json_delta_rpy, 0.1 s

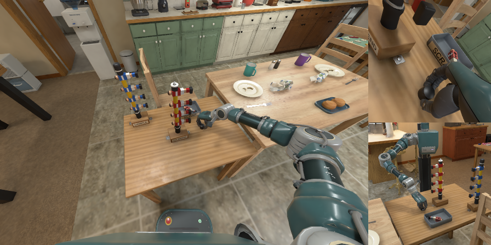R 610 -117 17, -1 0 -100, 69 72 -1, 21, tips 15 28 124, 24 65 125, 7 63 125, -10 40 63, -21 40 57. Base. Head 0 51. Camera 130 -3 654, 62 1 -78, 1 -100 0

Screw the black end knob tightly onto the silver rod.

{"arm": {"position": {"x": 0.6, "y": 0.3, "z": 14.7}, "rotation": {"roll": 0.1, "pitch": 0.1, "yaw": -0.5}, "grip": 0.06}}
